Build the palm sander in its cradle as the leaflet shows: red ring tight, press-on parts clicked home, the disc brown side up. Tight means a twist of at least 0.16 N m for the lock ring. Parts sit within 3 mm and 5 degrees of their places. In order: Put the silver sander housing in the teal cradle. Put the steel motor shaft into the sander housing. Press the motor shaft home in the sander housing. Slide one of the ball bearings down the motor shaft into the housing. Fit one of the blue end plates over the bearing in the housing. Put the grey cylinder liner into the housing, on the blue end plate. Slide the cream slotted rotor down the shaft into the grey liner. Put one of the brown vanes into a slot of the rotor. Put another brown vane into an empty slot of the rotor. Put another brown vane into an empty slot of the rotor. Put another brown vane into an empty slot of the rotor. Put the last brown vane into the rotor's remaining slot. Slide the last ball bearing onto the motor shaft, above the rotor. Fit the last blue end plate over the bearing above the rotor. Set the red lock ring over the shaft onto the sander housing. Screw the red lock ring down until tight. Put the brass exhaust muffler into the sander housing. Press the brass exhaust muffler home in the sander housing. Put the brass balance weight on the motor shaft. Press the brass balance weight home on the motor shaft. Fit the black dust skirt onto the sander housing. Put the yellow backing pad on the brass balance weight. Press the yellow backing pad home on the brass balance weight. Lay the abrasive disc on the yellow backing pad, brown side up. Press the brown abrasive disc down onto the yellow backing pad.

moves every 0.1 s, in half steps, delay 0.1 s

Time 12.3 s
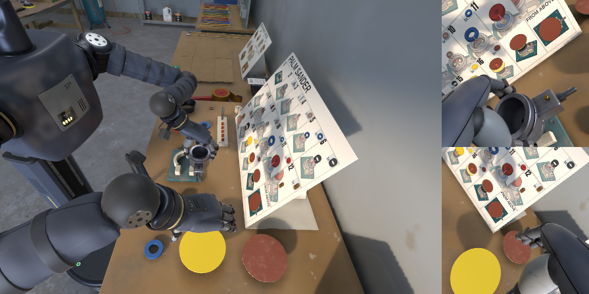C545 R502616306500600500589500545096t515488623i521606624m504606625r487607622l472604602e413577253 L490641385501600499400501497062t515491624i524414625m506414625r490459557l478459552e476612462

L439510549e502448548
L466522526e501466528
L485522509m500524495r500499499e502482512
L496510503e501492504
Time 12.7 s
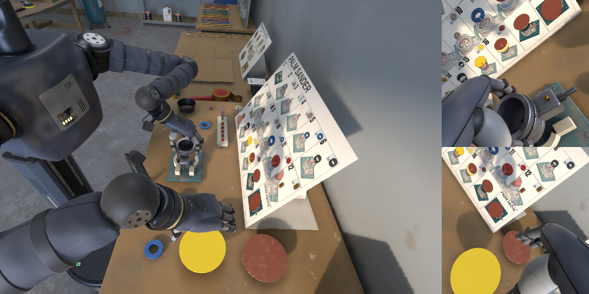C545 R502616306500600500589500545096t515488623i521606624m504606625r487607622l472604602e413577253 L481645392500600500400500498062t515491624i524414625m506414625r490458556l478458551e476605469

L500502500e500498502
Le500500502
hold
L498500500498498498500
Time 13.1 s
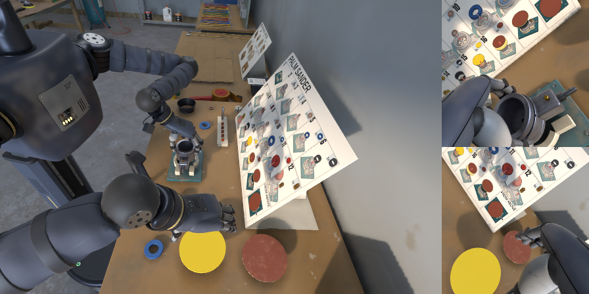C545 R502616306500600500589500545096t515488623i521606624m504606625r487607622l472604602e413577253 L482645392500600500400500498062t515491624i524414625m506414625r490457556l478458551e476605469

L498508498497496494500
L497518496497498494500
L498526498
L500528500
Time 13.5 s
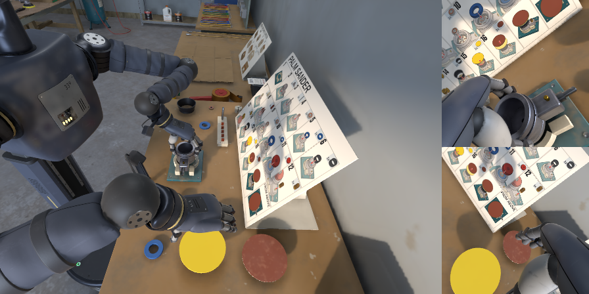C545 R502616306500600500589500545096t515488623i521606624m504606625r487607622l472604602e413577253 L481650391503600499400503497062t515491624i524414625m506414625r490457556l478458551e475607469

L500524502
L498516500
hold
hold
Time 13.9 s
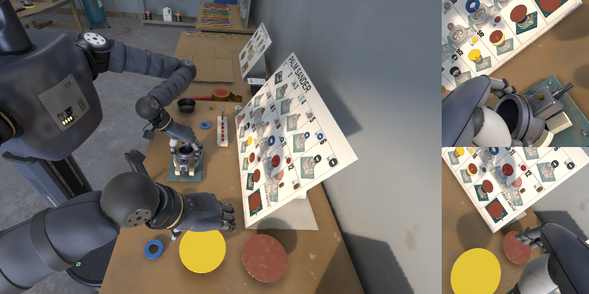C545 R501616306500600500589500545096t515488623i521606624m504606625r487607622l472604602e413577253 L481652392503600498400503496061t514490624i524415625m505414626r490457556l478458551e474609470

L500492498
L500478498
L500462498e511478492
L498456498t505457489i497524497l500500499e511474494
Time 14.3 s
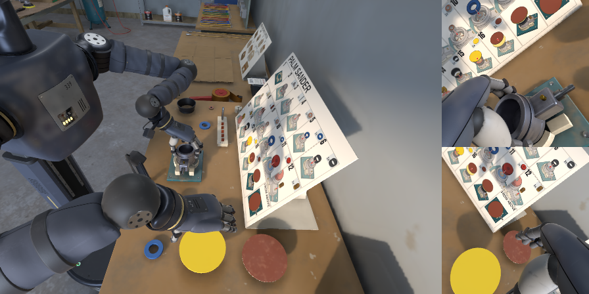C545 R502616306500600500589500545096t515488623i521606624m504606625r487607622l472604602e413577253 L482647391503600498400503497061t514491624i525415625m506414626r490457556l478458551e475607469

L498472500
hold
hold
L500500500
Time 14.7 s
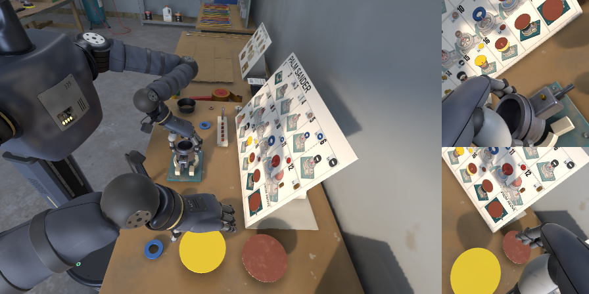C545 R502616306500600500589500545096t515488623i521606624m504606625r487607622l472604602e413577253 L481645391503600499400503497061t515491624i524414625m505414626r490457556l478458551e476605469

hold
hold
L500500498506500499500e508492487
L499502496512500500500e516484473
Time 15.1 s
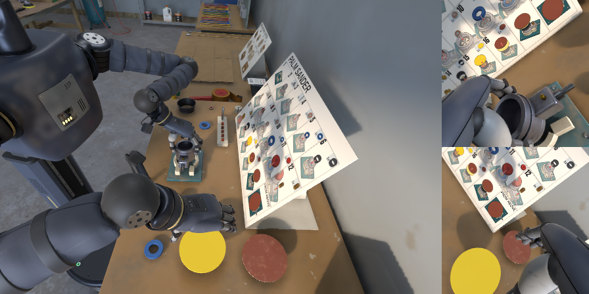C545 R501616306500600500589500545096t515488623i521606624m504606625r487607622l472604602e413577253 L481645391503600500400503497061t515491624i524414625m505414626r490457556l478458551e476605468

L499502496516500499500e517482469
L499502496514500498500e513484469
L500500498508500499500
hold
